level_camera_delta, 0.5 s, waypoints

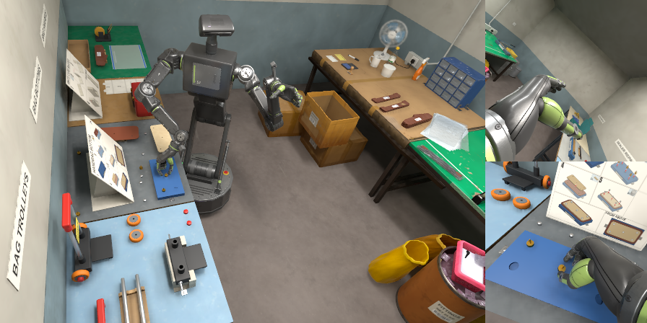R -232 1293 1163, 13 93 -34, -94 1 -33, 12, tips 15 29 124, 15 68 125, 7 44 72, -10 40 64, -21 39 58. L 301 741 1180, -28 -8 -96, -94 22 26, 96, tips 15 12 123, 21 -106 124, 4 -106 125, -13 -107 122, -28 -104 102. Base. Camera 1332, 10 70 71, 99 -15 0

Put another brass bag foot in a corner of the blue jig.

R437462543489504497504t500496501i500501501m499500501r500500501l500500501 L500500501500500500500
